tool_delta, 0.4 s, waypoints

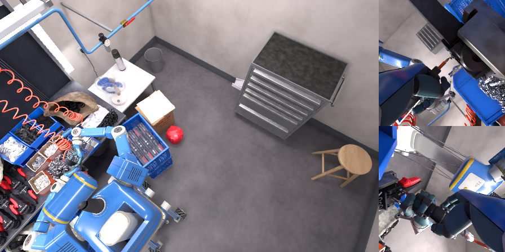R -836 1386 343, -58 22 -79, 80 0 -59, 33, tips 16 23 124, 20 72 125, 4 71 124. L -851 1444 395, -22 4 97, -97 -1 -22, 0, tips 35 -64 103, 20 -37 68, 6 -35 71. Base. Camera 1559, -1 91 42, 100 1 0

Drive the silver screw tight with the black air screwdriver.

R501500499499500500485t503527491i500483496m501490497 L498500501501499500500t500498499i501489493m500492485 B500500500
